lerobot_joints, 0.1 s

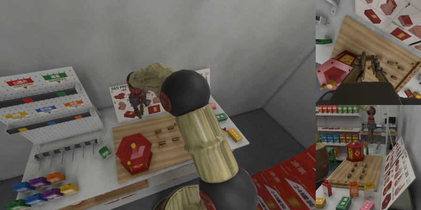R joints -22 18 27 81 0 53 -19, 608 239 243, 1 1 -100, 66 -75 0, 16. Torso joints 256. Camera 57 186 945, 66 -7 -75, -11 -99 0
{"j1.pos": -22.4, "j2.pos": 17.8, "j3.pos": 26.5, "j4.pos": 81.1, "j5.pos": 0.0, "j6.pos": 53.4, "j7.pos": -19.1, "grip.pos": 12, "t1.pos": 255.7}

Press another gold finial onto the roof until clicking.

{"j1.pos": -27.0, "j2.pos": 12.9, "j3.pos": 27.8, "j4.pos": 86.3, "j5.pos": 0.4, "j6.pos": 52.6, "j7.pos": -14.7, "grip.pos": 7, "t1.pos": 255.6}
